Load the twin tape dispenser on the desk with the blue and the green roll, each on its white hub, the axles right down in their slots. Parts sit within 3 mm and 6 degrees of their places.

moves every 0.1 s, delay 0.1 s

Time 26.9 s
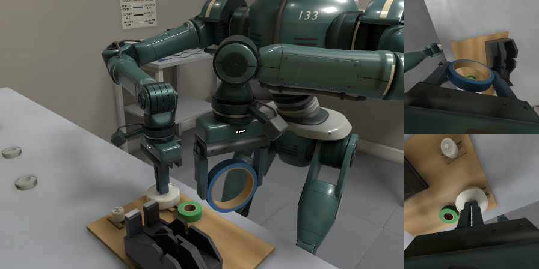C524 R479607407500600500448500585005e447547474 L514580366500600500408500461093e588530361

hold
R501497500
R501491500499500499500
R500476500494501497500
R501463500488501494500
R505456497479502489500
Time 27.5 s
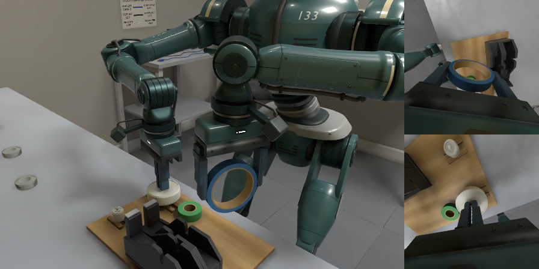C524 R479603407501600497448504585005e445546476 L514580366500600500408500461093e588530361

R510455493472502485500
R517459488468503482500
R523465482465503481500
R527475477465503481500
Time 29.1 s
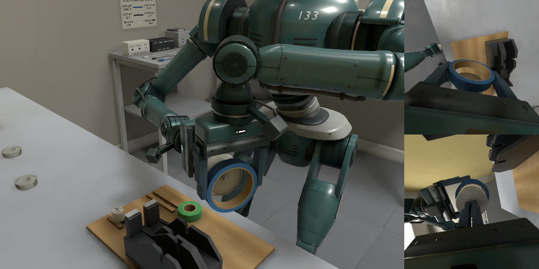C524 R508578378539500408500600500005e460582499 L514580366500600500408500461093e588530361

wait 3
R501501499
R502501496
R503501493
R503500490
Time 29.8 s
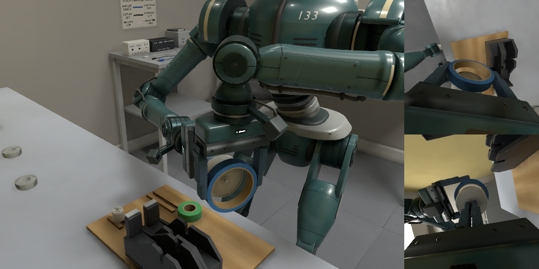C524 R509578378540500408500600500005e460583498 L514580366500600500408500461093e588530361

R505500489
R505500489
R505500490
R504500492
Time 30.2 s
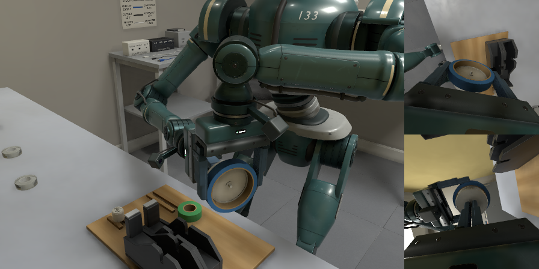C524 R511578373539500408500600500005e462583493 L514580366500600500408500461093e588530361

R503500494
R502500496
R501500498
hold
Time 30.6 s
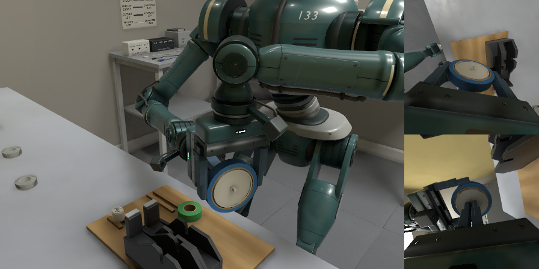C524 R512578370539500408500600500005e463584491 L514580366500600500408500461093e588530361

hold
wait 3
R500500500500500500515
R500500500500500500511
hold
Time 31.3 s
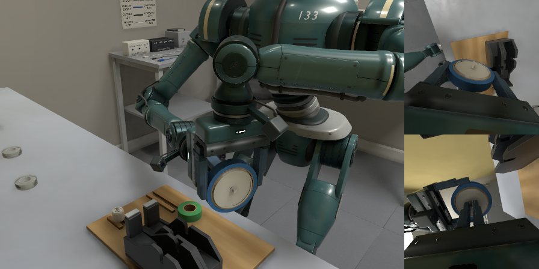C524 R512578370539500408500600500013e463584490 L514580366500600500408500461093e588530361

hold
R499500503
R497500508
R493500515501500501500 L499500500500502500500
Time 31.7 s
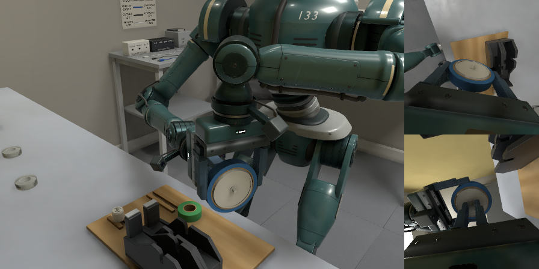C524 R512578371539500408500600500016e463584491 L514580366500600500408500461093e588530361

R490500522502500501500 L498500499500505500500
R489501525508500503540e490494523 L493500495500512500500
R491501523517500507540e486488515 L487500490500522500500
R493501520525499512540e480478500 L481500486500529501500
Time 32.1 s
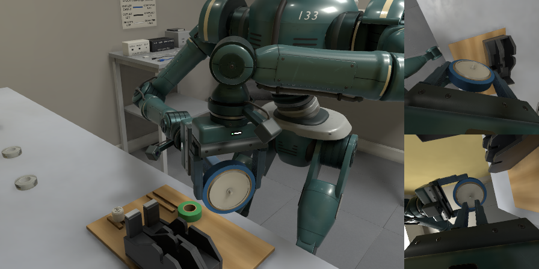C524 R508579380539509408497600509016e460582499 L512580365500600500404500473093e587530361

R492502518532499515540 L476500483500532501500
R493504519536499516540 L474501481499533500500
R493505520537499516540 L473503481499533500500
R493509520537499516500 L473504481499533501500
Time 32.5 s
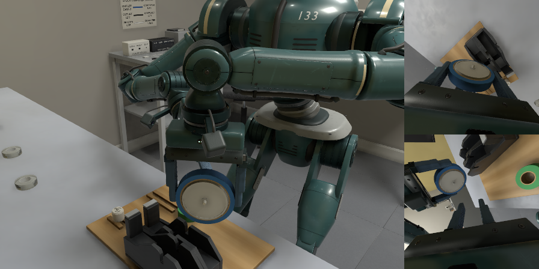C524 R504580388533556424477583551037e451571494 L502580358501600500402501519093e578529364

R492515520537499517500 L473504481499533501500
R493521519537500517500 L477504483499530501500
R493525517537500516500 L482503487499525500500
R494525515534500514500 L488502491500518500500
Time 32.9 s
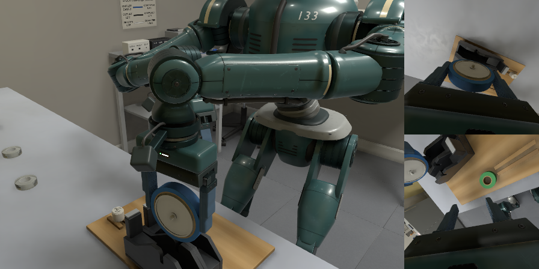C524 R501586396515592464463539584064e449557476 L492582350500600500420500559093e565529371

R496522511527499512500 L493501496500509500500
R498517507518499509500
R499510503510500505500 L500500500499501500500
R499505501
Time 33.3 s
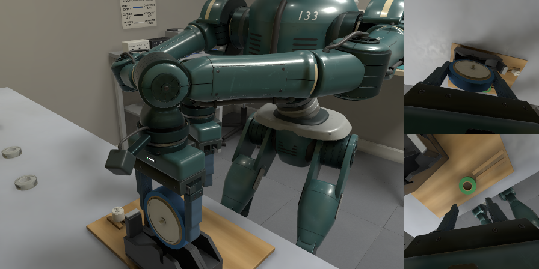C524 R500595400500600498459502591064e456552462 L489582349500600500427500569093e560529374

R500502500 L500500500
hold
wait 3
L500501500
L501502500
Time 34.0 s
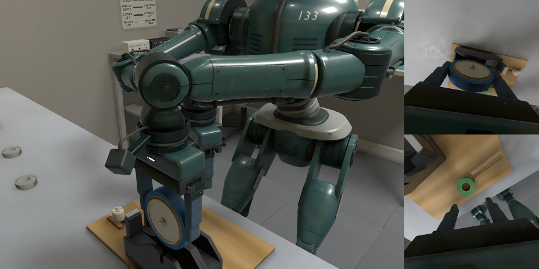C524 R499595400500600500459500591064e457552461 L489582349500600500428500569093e560529374

L501505501501499500500
L501509501
L500515500
L500519500
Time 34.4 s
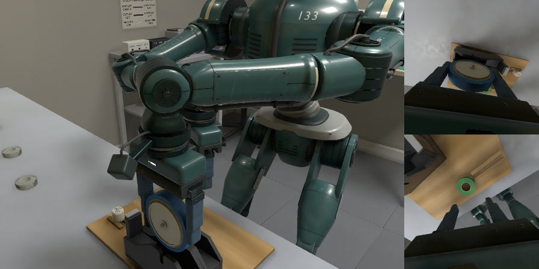C524 R500595400500600500459500591064e457552461 L490585349500600501427500568093e560530374

L500522500
L500524500
L500523500
L500521500
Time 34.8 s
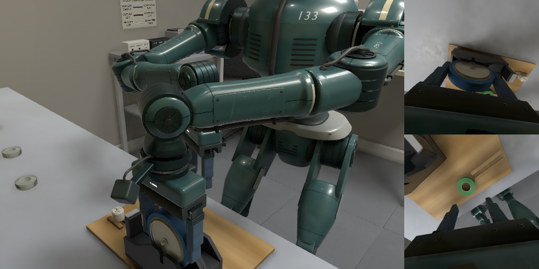C524 R500595400500600500459500591064e457552461 L490594349500600501427500569093e560535375

L500516500
L500512500
L500507500
L500503500
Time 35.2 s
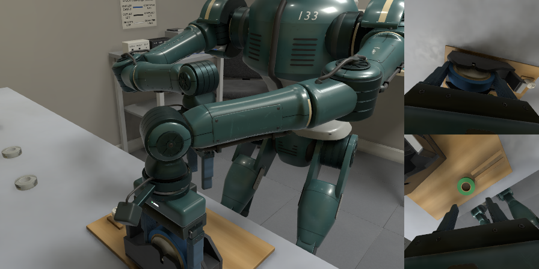C524 R499595400500600500459500591064e457552461 L490601349500600501427500569093e559538376

hold
hold
L500502500500500500514
L500502500500500500510
hold
